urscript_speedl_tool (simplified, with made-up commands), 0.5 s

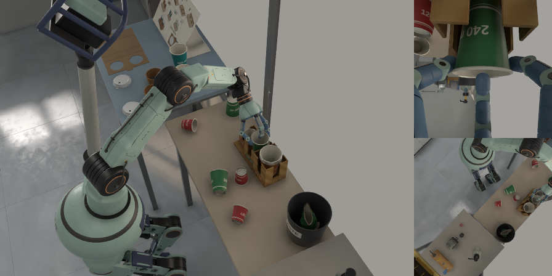R 136 1292 1046, 37 64 -67, 92 -37 15, 46, tips 0 -44 146, 37 22 147, 5 -3 135. Base. Camera 1437, -5 77 63, 100 6 0

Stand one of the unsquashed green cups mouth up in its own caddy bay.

speedl(in_tool([0.015, -0.009, 0.014, 0.00, 0.00, 0.00]), a=5)
rq_move(199)
set_thumb([0.000, 0.000, 0.000])
set_index([0.000, 0.000, 0.000])
set_middle([0.000, 0.000, 0.000])
set_base([0.000, 0.000, 0.000])
